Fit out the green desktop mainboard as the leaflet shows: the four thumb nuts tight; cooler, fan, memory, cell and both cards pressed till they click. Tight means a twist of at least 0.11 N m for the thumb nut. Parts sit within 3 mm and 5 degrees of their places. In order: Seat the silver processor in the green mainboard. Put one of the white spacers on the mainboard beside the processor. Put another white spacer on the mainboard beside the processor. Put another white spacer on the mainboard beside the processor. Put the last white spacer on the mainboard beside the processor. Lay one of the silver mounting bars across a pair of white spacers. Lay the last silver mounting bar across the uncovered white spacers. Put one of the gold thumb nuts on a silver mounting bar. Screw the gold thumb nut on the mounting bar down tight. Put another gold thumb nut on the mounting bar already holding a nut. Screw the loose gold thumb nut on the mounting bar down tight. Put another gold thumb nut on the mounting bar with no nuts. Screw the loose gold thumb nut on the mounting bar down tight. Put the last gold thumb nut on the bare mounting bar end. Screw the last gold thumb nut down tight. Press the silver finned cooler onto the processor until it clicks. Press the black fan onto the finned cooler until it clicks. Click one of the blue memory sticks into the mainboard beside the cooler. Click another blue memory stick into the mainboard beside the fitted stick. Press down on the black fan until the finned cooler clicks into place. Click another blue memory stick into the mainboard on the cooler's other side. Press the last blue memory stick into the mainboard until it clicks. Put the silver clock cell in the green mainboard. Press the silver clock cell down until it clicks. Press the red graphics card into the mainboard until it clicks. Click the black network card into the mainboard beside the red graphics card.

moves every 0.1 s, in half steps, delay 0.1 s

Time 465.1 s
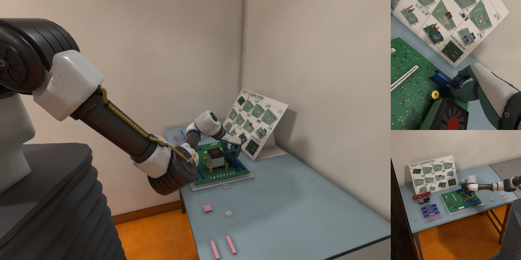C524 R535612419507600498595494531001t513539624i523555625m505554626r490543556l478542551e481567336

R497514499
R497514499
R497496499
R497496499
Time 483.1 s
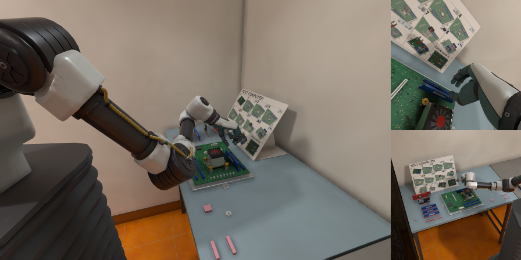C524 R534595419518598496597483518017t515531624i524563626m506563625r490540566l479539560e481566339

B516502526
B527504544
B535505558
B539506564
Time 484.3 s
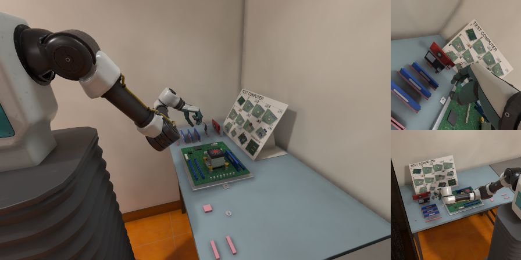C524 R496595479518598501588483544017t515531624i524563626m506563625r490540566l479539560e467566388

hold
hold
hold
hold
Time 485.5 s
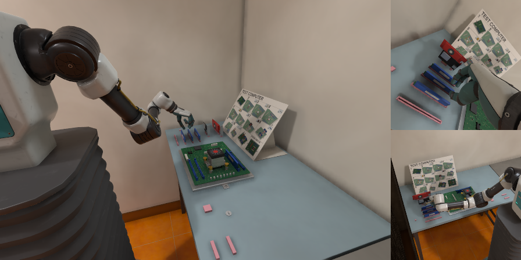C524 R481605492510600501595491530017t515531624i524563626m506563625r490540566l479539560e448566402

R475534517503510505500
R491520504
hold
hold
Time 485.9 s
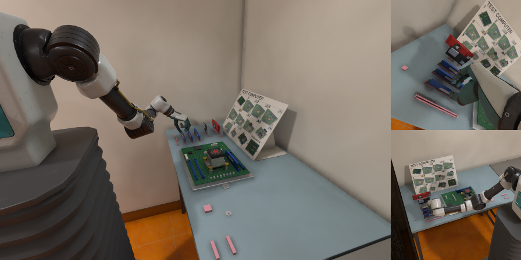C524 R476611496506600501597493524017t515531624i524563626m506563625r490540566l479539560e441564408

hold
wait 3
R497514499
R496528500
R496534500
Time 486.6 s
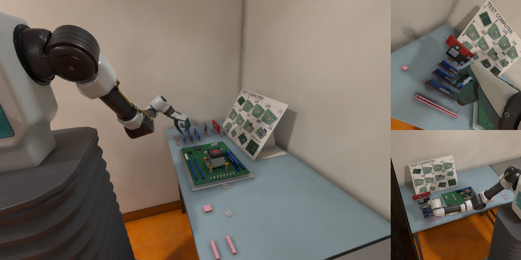C524 R476612496507600502597493524017t515531624i524563626m506563625r490540566l479539560e441564408

R496522500
R496512497
hold
hold
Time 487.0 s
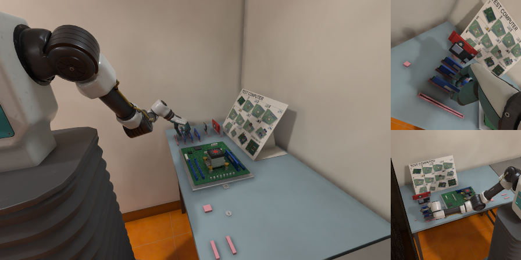C524 R476618497506600501597493524017t515531624i524563626m506563625r490540566l479539560e439563409

Rt500505500i500494500m500496500
hold
Rt500505500i500494500m500496500
Rt500504500i500494500m500495500
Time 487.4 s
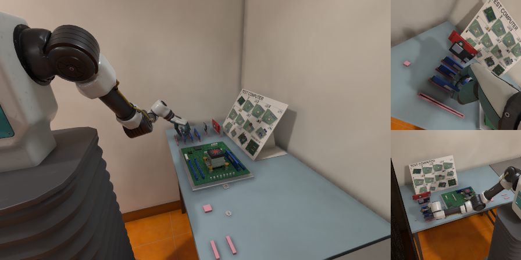C524 R476618497506600502597493524010t515534624i524559626m506560625r490540566l479539560e439563409

Rt500504500i500494500
Rt500499500i500498499m500495500
Rm500497500
Rt501509497i499494498m500498498r500500499l500500499
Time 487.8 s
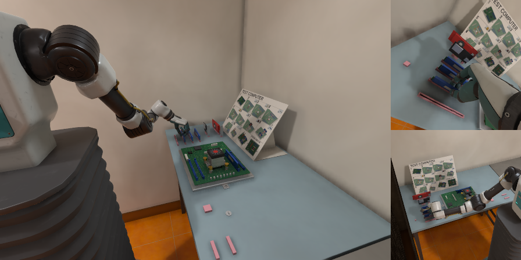C524 R476618497506600502597493524005t515535625i525555626m506555626r490540566l479539560e439563409

Rt501517495i498492498m500497498r500500497l501500497
Rt502521493i497490497m500494497
Rt502519493m500493496r500500497l501501497
Ri497489496r500500497l501500497
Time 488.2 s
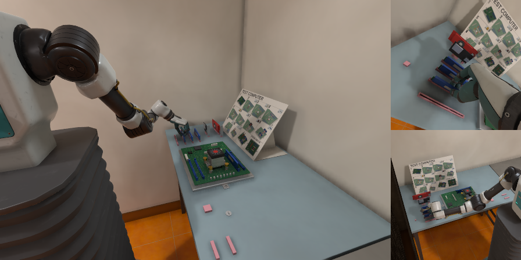C524 R476618497506600502597493524002t515538624i524554626m506555625r490540563l479539558e439563409

Rl501500498
Rr500500497l500500498
hold
Rr500501497l500500498
R499490498
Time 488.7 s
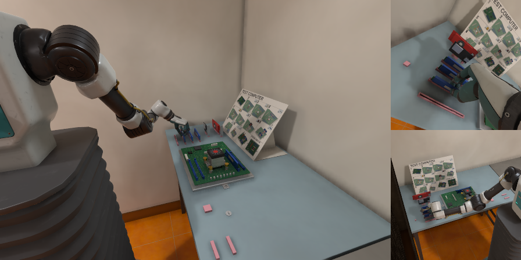C524 R476618497506600502597493524002t515538624i524554626m507555625r490540559l479539554e439563409

R499480498l500501498
R499464498
R498448496r499501499
R499432498
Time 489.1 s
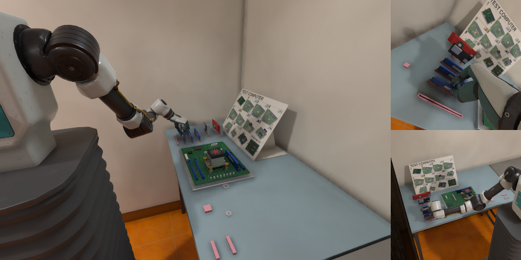C524 R476615497507600502597493524002t515538624i524554626m507555625r490541557l479540552e440564409

R499422498t502517494r500501499l500501499
R499422498
R499430498
R499452498r499501499l500501500
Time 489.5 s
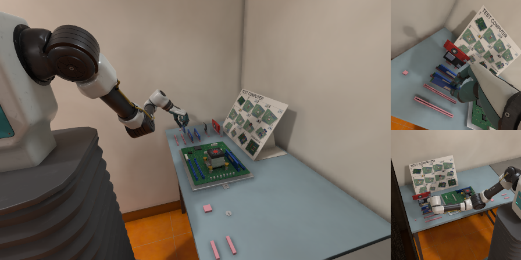C524 R476602497507600502597493524002t515538624i524554626m507555625r490542556l478541551e442563409

R499472498
hold
hold
hold
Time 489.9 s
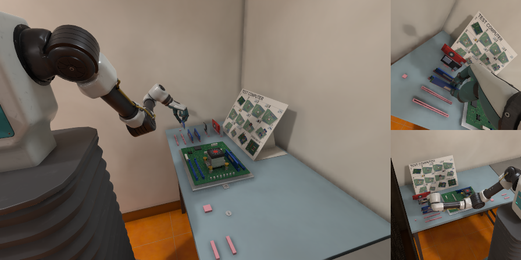C524 R476596497506600502597493524002t515538624i524554626m507555625r489543556l478542551e443562410

B498498497
B493494488
B485487475
B478481462
B472476452
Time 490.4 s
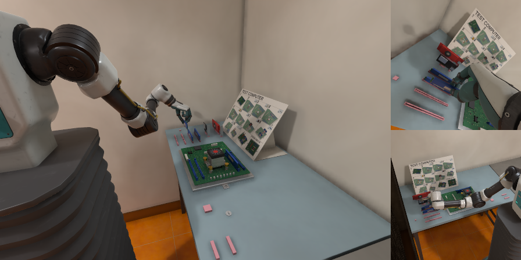C524 R483596492507600501598493521002t515538624i524554626m507555625r489543556l478542551e448562406

B468474446
B467474446
B469475448
B474478454
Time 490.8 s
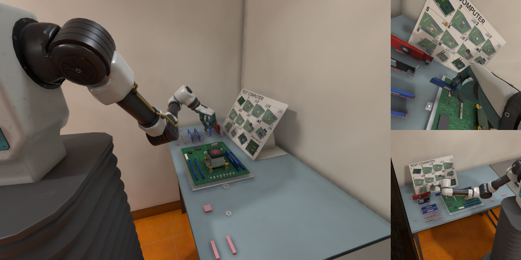C524 R518596466506600500600494506002t515538624i524554626m507555625r489543556l478542551e469562386

B480483465
B487489478
hold
hold
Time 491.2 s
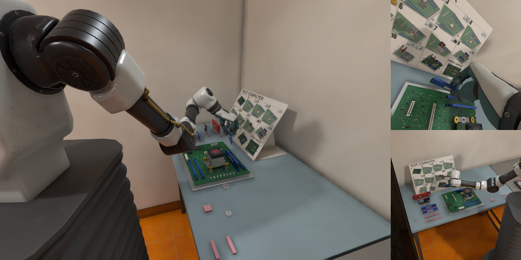C524 R538595444506600500600494496002t515538624i524554626m507555625r489543556l478542551e482562371

R495498504499500498500
Rt503518493i498490496
hold
hold
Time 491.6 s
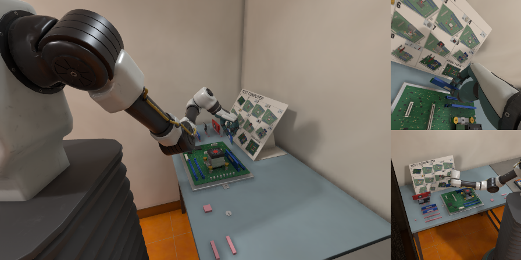C524 R538596445507600500600493496002t515538624i524554626m507555625r489543556l478542551e482562370

R500496496
hold
hold
hold
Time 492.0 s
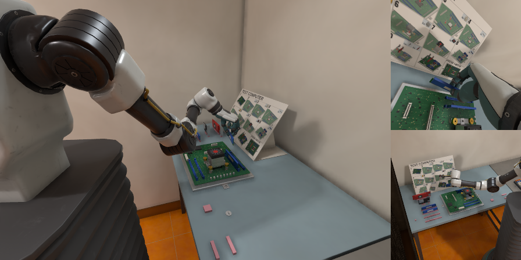C524 R538596444507600500600493496002t515538624i524554626m507555625r489543556l478542551e482562370

hold
R502504477500494500500
R507512454500486500500
R514522427500476500500
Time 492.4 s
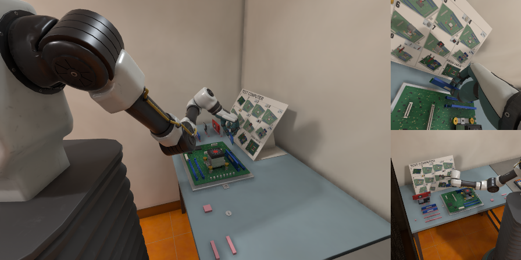C524 R538596444507600500600493497002t515538624i524554626m507555625r489543556l478542551e482563369

R517524414500472500500
R517528410500470500500t504517494i498491497m498491496
R514526422500472500500
R508526443500480500500
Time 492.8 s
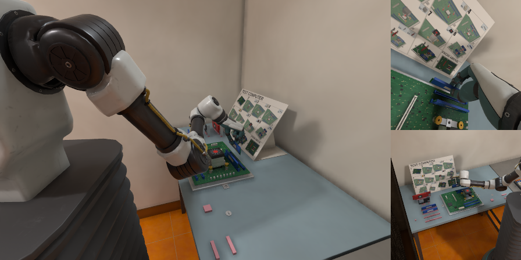C524 R541601428507600501599493514002t515538624i525554626m507555625r489543556l478542551e491569347

R501524466500488500500m500493496
R498514487
R498504496500498500500
R500498500
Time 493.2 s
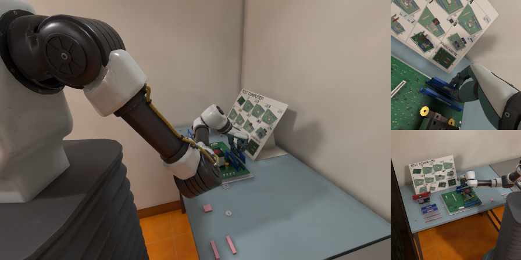C524 R543607420507600502597493524002t515538624i525554626m506555625r489543556l478542551e497569335

hold
hold
hold
hold
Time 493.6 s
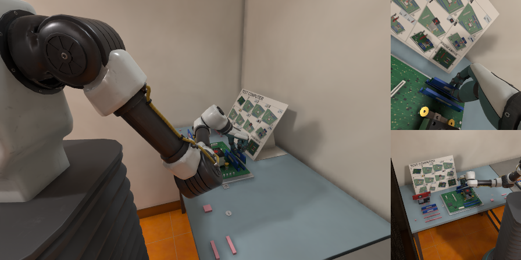C524 R543607420507600502597493524002t515538624i525554626m506555625r489543556l478542551e497569335

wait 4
R497502499504506500500
R496506500507514501500
R496508500505512502500
R497506499
R499508498
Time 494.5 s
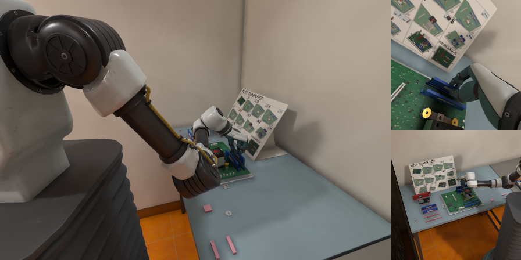C524 R543608421506600505598493518002t515538624i525554626m506555625r489543556l478542551e495570335

R497510499
R498508501
R497510499
R499512498
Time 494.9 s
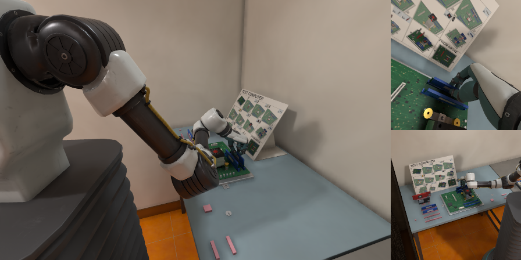C524 R543610421506600505598493518002t515538624i525554626m506555625r489543556l478542551e495570335

R497514499500500500500
R499514498
R497516499
R498496501
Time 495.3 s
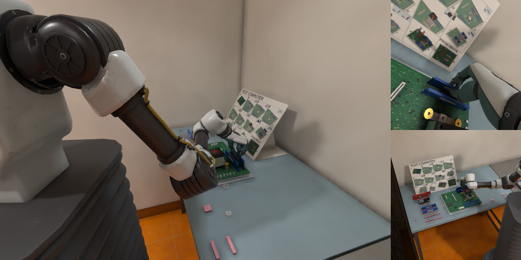C524 R543611421507600505598492518002t515538624i525554626m506555624r489543556l478542551e494571335

hold
hold
hold
hold
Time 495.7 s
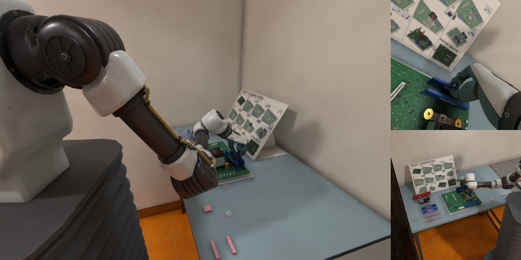C524 R543611421506600505598493518002t515538624i525554626m506555625r489543556l478542551e495571335

Ri497490496m499493498
R497498499
R496502497500498500500
R495506498
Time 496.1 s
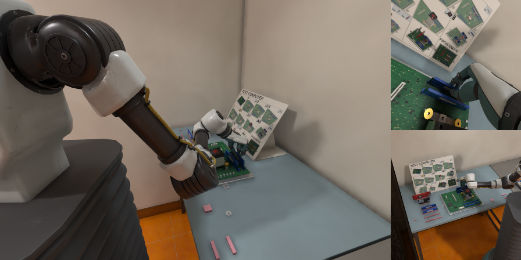C524 R543611421506600505598493518002t515538624i525554626m506555625r489543556l478542551e495571335

R495510498
R495514498
R496518497
R496522497
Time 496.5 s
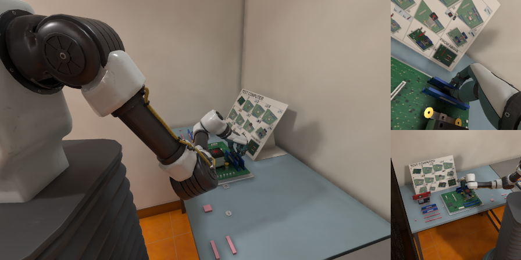C524 R542611421507600505598492519002t515538624i525554626m506555625r489543556l478542551e494571335

R496526497
R496528497t502517494i496490496m500493496
R497524499
hold
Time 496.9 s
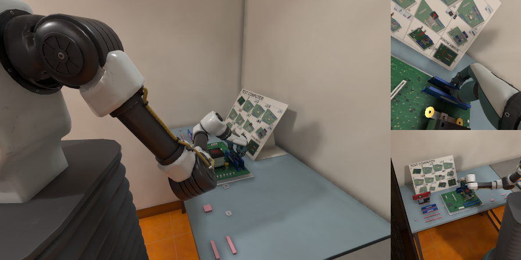C524 R542613421507600506598492519002t515538624i525554626m506555625r489543556l478542551e494571335

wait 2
R496518497
hold
R494518496
R494518496498492501500
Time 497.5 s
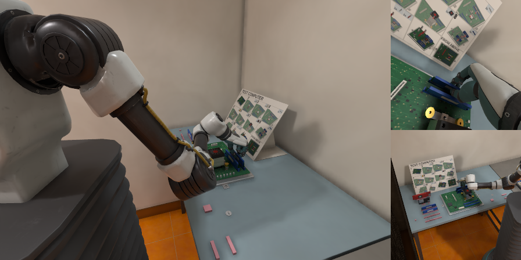C524 R542613421507600506598492519002t515538624i524554626m506555624r489543556l478542551e494571335

R494518496498486501500
R498514496
R501512497
R501512497499506503500
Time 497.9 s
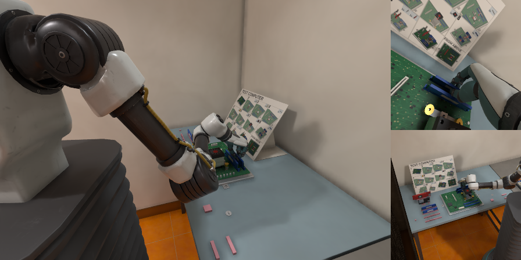C524 R542614421507600506597492525002t515538624i524554626m506554624r489543556l478542551e494571333

R502512499498514501500
R499512498498520501500
R499512498498518501500
R496510497498512501500
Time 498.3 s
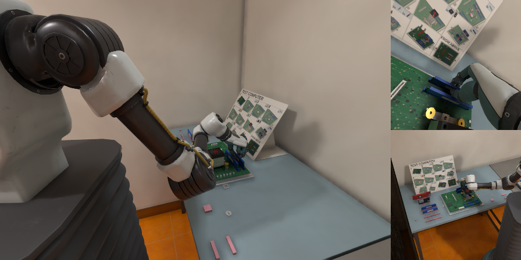C524 R542614421507600506598492516002t515538624i524554626m506555624r489543556l478542551e493571335

hold
R496510497498496501500
R496510497498488501500
hold
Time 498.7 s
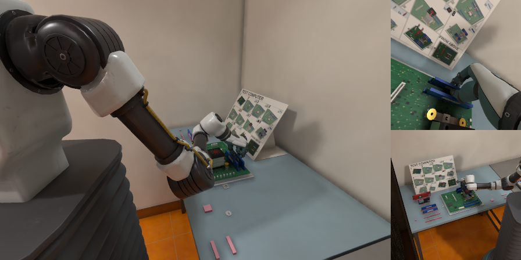C524 R542614421507600506599492515002t514538624i524554626m506556625r489543556l478542551e493572336

hold
hold
R496506497
R498502496
R499498498
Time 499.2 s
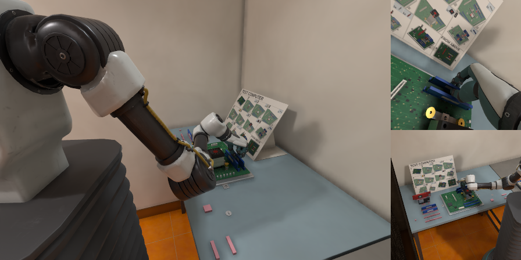C524 R542614421507600506598492518002t515538624i524554626m506555625r489543556l478542551e493571335

R499494498
hold
hold
hold
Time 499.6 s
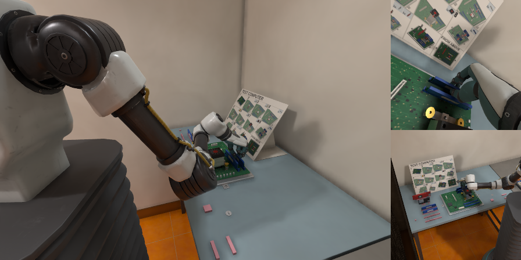C524 R542614421506600505598493518002t515538624i524554626m506555625r489543556l478542551e494571335

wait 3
R502494499
hold
R502496499500498500500
R499496498
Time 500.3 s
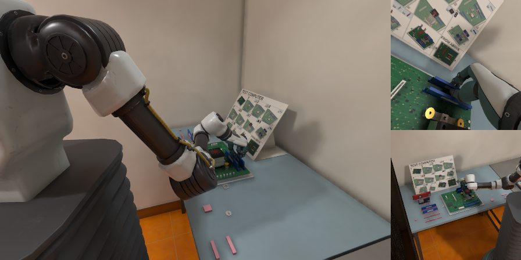C524 R543614421506600505598493518002t515537624i524554626m506555625r489543556l478542551e494571335

hold
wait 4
R499494498t501509497i499495498m500496498
R499492498t499500500i500499500m500499500
R499490498t500498500i500502500m500502500
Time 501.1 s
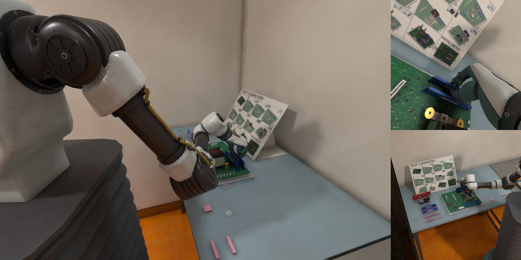C524 R543614421506600505598493519003t515537625i524554626m506555625r489543556l478542551e494571335

R497490499t500496500i500504500m500504500
R497490499i500505500m500505500
R497490499i500504500m500502500
R497480499i500504500m500501500r500498503l500500502
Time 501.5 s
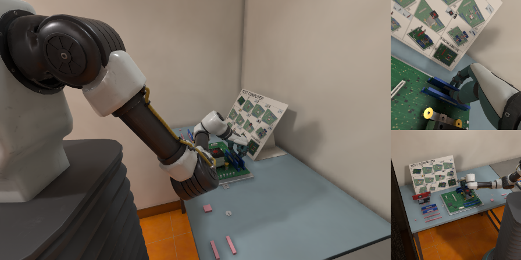C524 R543612420506600505598493519011t515533625i524559626m506560625r489543556l478542551e494571335

R497470499i500502499r501498506l501498505
R498458501t500501500r500499505l501497505
R498456501r500500503l501498505
R498468501r500500502l500500503
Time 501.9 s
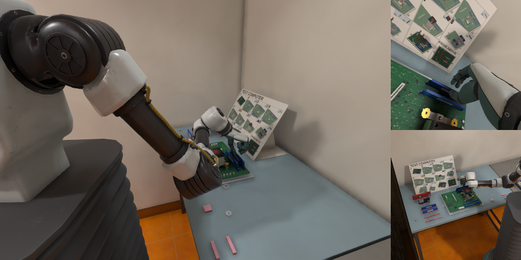C524 R543607420506600505598493519013t515533625i524561625m506560625r490541561l478539556e496570334

Ri500499500r500500502l500500502
R497496499r500500502l500500502
Rr500500502
Rr500500502l501500501
Rr500500502
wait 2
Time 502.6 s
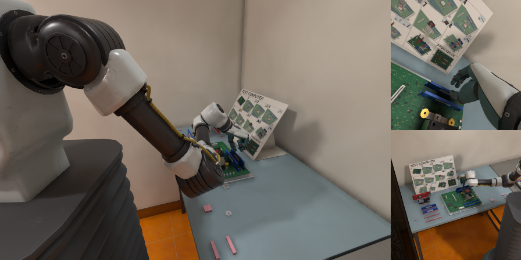C524 R543604420506600505598493519012t515534625i524560625m506560625r490541566l479539560e498569334

hold
R498486501
R498474501t500494500i500506500m500506500
R498458501t500482500i500518500m500518500
R497450499t500472499i500527500m500528500
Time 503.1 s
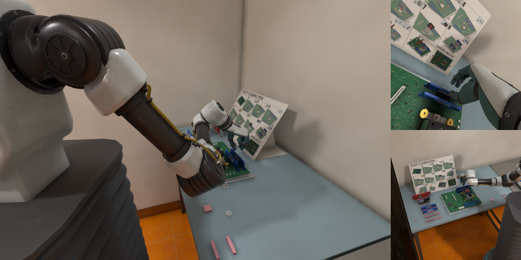C524 R543601421506600505598493519018t515530625i524563625m506564625r490541566l479539560e498568335

R497446499t500477499i500522500
R499450498
R498468501
Rt500499500
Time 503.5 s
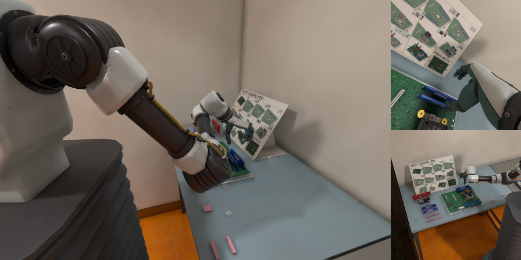C524 R543592420506600505598493519069t515505624i524589625m506589625r490541566l479539560e502566335

hold
hold
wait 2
B500501500
B498508500
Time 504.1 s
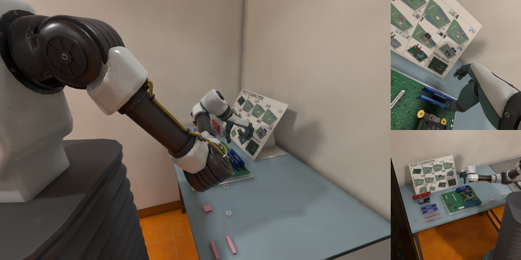C524 R543592421506600505598493519070t515504624i524589625m506589625r490541566l479539560e503565335

R497496499 B494521501
B490533501
B488538501
B489535501
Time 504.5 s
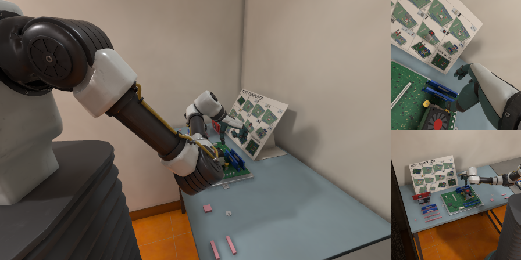C524 R534592419506600505598493519070t515504624i524589625m506589625r490541566l479539560e495566334

B493524501
hold
hold
hold
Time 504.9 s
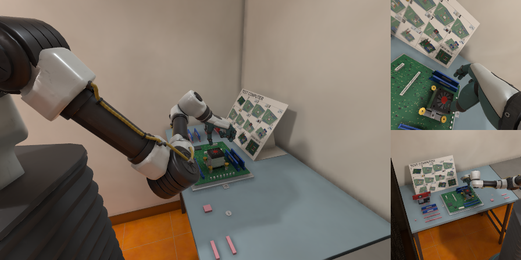C524 R523591416507600505598492519070t515504624i524589625m506589625r490541566l479539560e485565331

hold
hold
hold
hold
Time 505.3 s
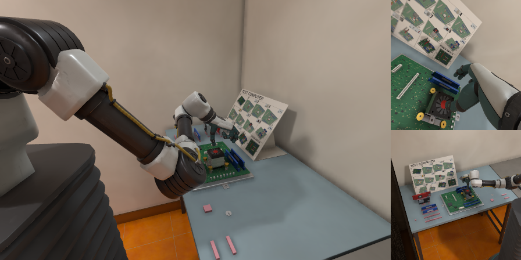C524 R525592417506600505598493519070t515504624i524589625m506589625r490541566l479539560e486565331

hold
hold
hold
hold
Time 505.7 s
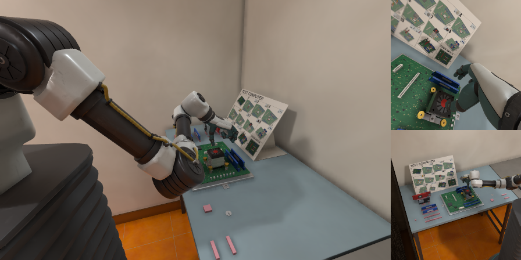C524 R525592417506600505598493519070t515504624i524589625m506589625r490541566l479539560e485565331

R472498493495496504500
R452504488493492508500
R451516486492492511500
R468524489493494508500
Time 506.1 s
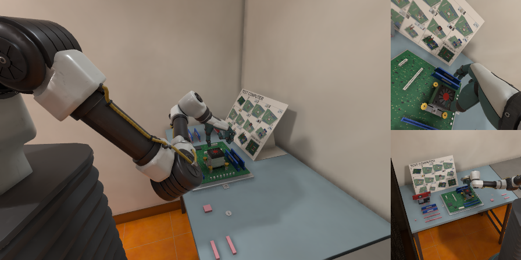C524 R520592415503600502597497523070t515504624i524589625m506589625r490541566l479539560e484566331

R484518494
hold
R498498501
hold
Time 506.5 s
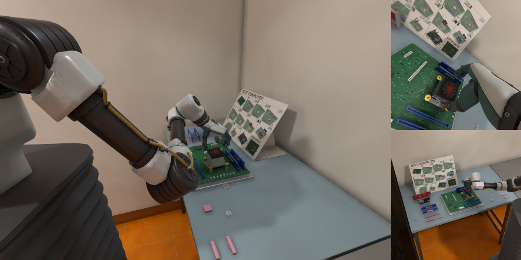C524 R517596414500600500597500525070t515504624i524589625m506589625r490541566l479539560e482568330

hold
hold
hold
R496498502
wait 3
